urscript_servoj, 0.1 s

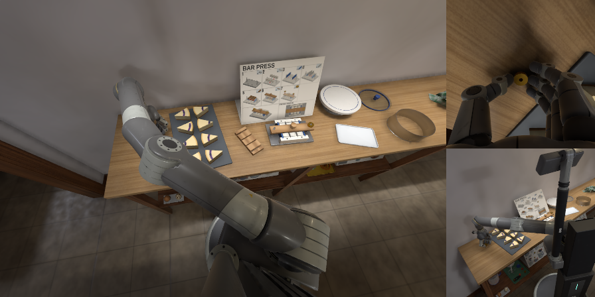R joints -87 74 -53 49 25 89 49, 347 686 23, 2 0 -100, 90 -44 2, 28, tips 0 -26 174, 30 25 177, 0 25 177, -30 24 178. Torso joints 785. Base. Camera 0 179 755, 44 16 -88, 34 -94 0
servoj([-1.5199, 1.2894, -0.9268, 0.8523, 0.4439, 1.5585, 0.8544])
rq_move(208)
set_thumb([0.000, -0.026, 0.174])
set_index([0.030, 0.025, 0.177])
set_middle([0.000, 0.025, 0.177])
set_ring([-0.030, 0.024, 0.178])
set_torso([0.785])
set_base([0.000, 0.000, 0.0000])

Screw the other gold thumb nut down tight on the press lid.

servoj([-1.5191, 1.2936, -0.9290, 0.8469, 0.4399, 1.5597, 0.8580])
rq_move(234)
set_thumb([0.000, -0.022, 0.174])
set_index([0.030, 0.023, 0.177])
set_middle([0.000, 0.022, 0.177])
set_ring([-0.030, 0.023, 0.177])
set_base([0.000, 0.000, -0.0004])
